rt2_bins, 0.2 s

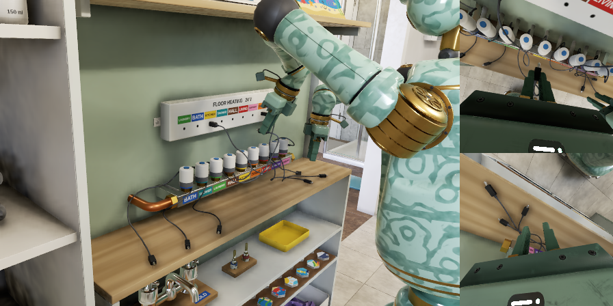R 505 -253 116, 7 6 -100, -68 74 -1, 27. L 525 14 251, 42 4 -91, 10 -100 0, 11. Base. Camera -116 923 515, 62 -73 -30, -75 -66 5

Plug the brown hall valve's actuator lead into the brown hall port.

0 130 118 111 138 119 65 193 160 123 136 128 129 117 242 128 128 128
